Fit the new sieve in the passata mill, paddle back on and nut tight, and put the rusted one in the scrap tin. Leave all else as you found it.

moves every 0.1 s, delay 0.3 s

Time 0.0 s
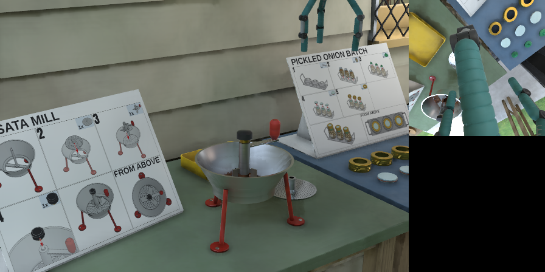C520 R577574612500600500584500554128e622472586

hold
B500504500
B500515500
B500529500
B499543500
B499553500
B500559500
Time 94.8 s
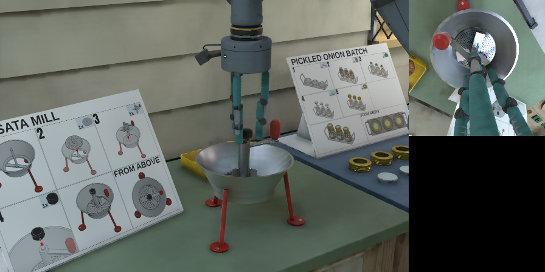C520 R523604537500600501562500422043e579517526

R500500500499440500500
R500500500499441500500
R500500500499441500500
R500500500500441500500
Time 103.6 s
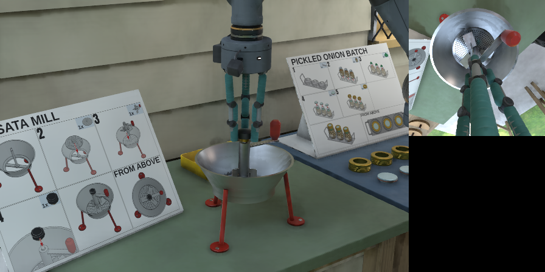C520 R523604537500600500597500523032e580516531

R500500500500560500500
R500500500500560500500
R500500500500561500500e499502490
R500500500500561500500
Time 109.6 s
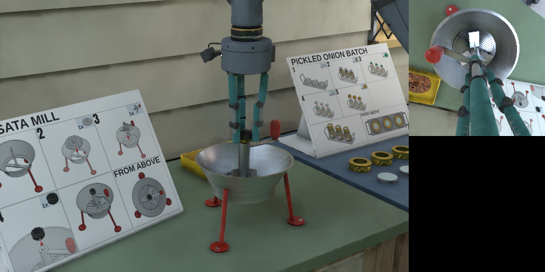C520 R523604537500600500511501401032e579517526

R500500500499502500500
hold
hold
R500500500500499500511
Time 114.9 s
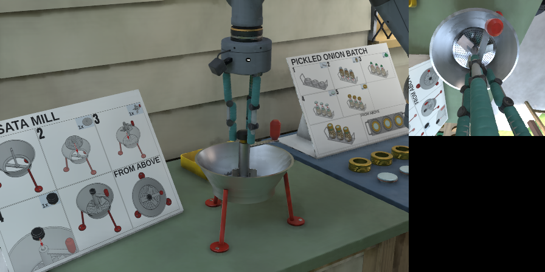C520 R523604537500600500600500492032e580516530

R500500500499521500500
R500500500500520500500
R500500499500520500500
R500500499499520500500
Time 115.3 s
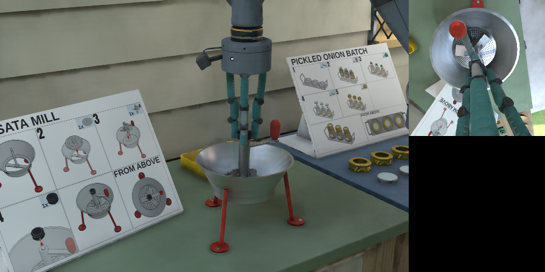C520 R523604537500600501578501438032e579516528

R500500500499520500500
R500500500499520500500
R500500500499521500500
R500500499499520500500
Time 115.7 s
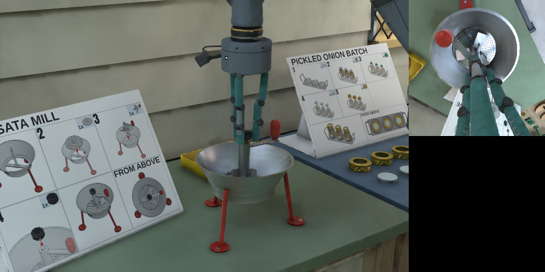C520 R523604537500600501556501417032e579517527

R500500499499515500500
R500500499499511500500
R500500500500497500500
hold
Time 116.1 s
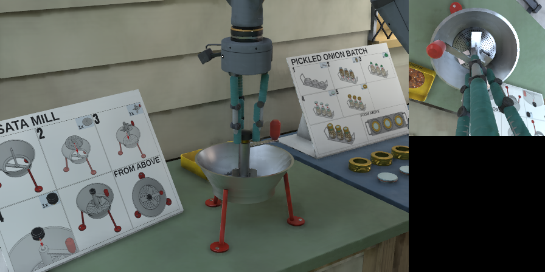C520 R523604537500600501531501405032e579517526

hold
hold
hold
R500500500501499500512
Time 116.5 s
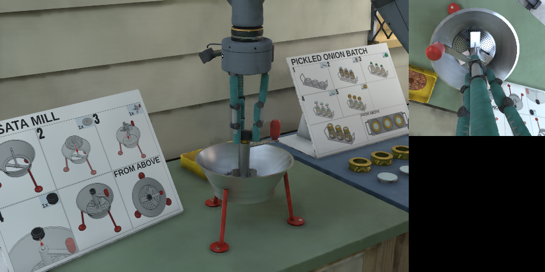C520 R523604537499600500530500404032e579517526

hold
R500500500500499500500
hold
hold
hold
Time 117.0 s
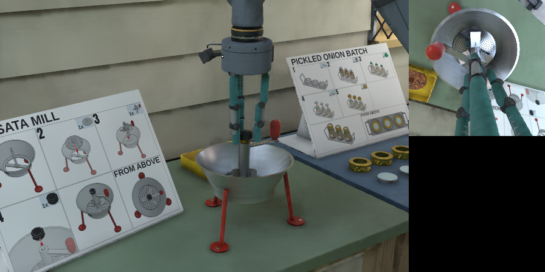C520 R523604537499600501530501405041e579517526

R500496500500500500521
R500488500
R500479500500500500540
R500470500
R500465500
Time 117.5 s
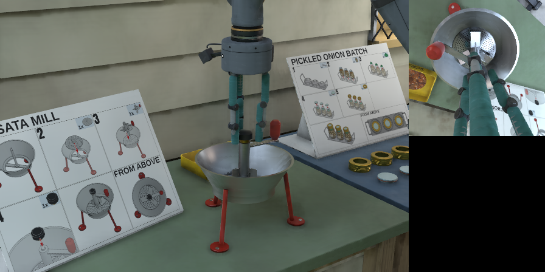C520 R523604537499600501531501405045e579517526

R500466499
R500471500
R500479500
R500488500
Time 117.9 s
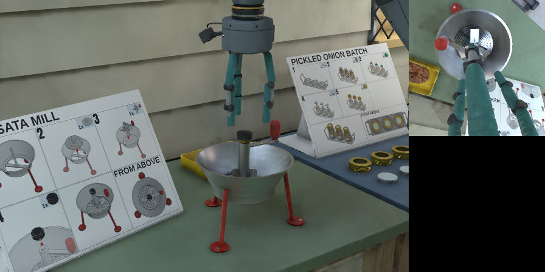C520 R523592537499600501531501405077e581516526

R500495500
hold
hold
hold
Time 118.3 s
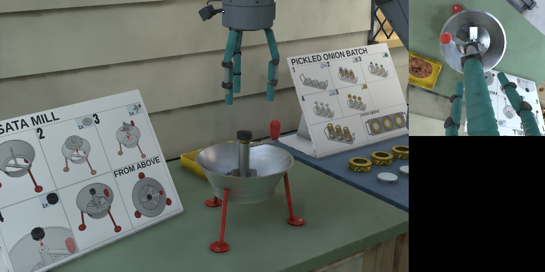C520 R523582537499600501531501405085e581516527

hold
hold
hold
hold
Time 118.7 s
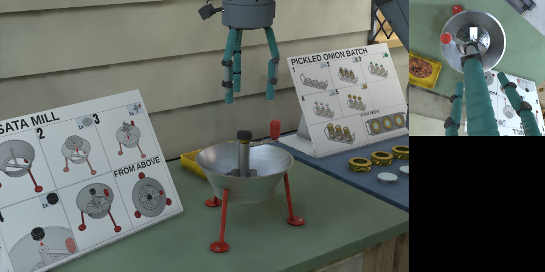C520 R523582537499600501531501405085e581516527

hold
hold
hold
hold
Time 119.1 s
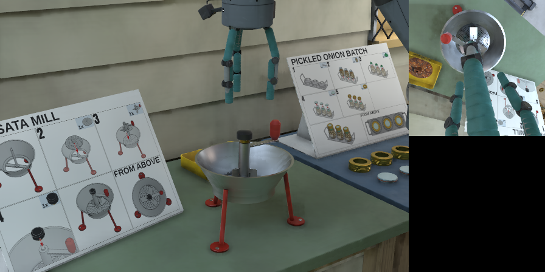C520 R523582537499600501531501405085e581516527

done
